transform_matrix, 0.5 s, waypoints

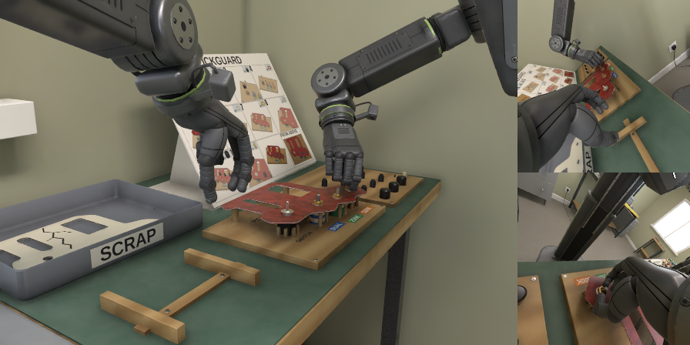R 462 -122 30, -6 4 -100, -84 53 7, 5, tips 15 26 90, 15 51 91, 6 36 61, -8 34 55, -18 33 50. L 384 179 108, 0 0 -100, -38 92 0, 40, tips 13 -13 104, 20 -66 105, 6 -65 105, -8 -34 56, -18 -33 50. Base. Camera -68 461 273, 78 -57 -26, -59 -81 1
right matrix: -0.533 -0.845 -0.056 0.462 -0.846 0.531 0.044 -0.122 -0.008 0.071 -0.997 0.030; gripper: 0.005; thumb: 0.015 0.026 0.090; index: 0.015 0.051 0.091; middle: 0.006 0.036 0.061; ring: -0.008 0.034 0.055; little: -0.018 0.033 0.050
left matrix: -0.924 -0.382 -0.004 0.384 -0.382 0.924 -0.001 0.179 0.004 0.001 -1.000 0.108; gripper: 0.040; thumb: 0.013 -0.013 0.104; index: 0.020 -0.066 0.105; middle: 0.006 -0.065 0.105; ring: -0.008 -0.034 0.056; little: -0.018 -0.033 0.050
base: 0.000 0.000 0.000

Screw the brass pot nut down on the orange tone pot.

right matrix: -1.000 0.004 0.006 0.463 0.004 0.998 0.069 -0.124 -0.006 0.069 -0.998 0.030; gripper: 0.000; thumb: 0.015 0.034 0.086; index: 0.016 0.044 0.087; middle: 0.005 0.036 0.058; ring: -0.008 0.034 0.052; little: -0.017 0.033 0.048
left matrix: -0.924 -0.382 -0.004 0.383 -0.382 0.924 -0.001 0.178 0.004 0.001 -1.000 0.108; gripper: 0.039; index: 0.020 -0.065 0.105; middle: 0.005 -0.066 0.105; ring: -0.009 -0.034 0.056; little: -0.017 -0.033 0.050
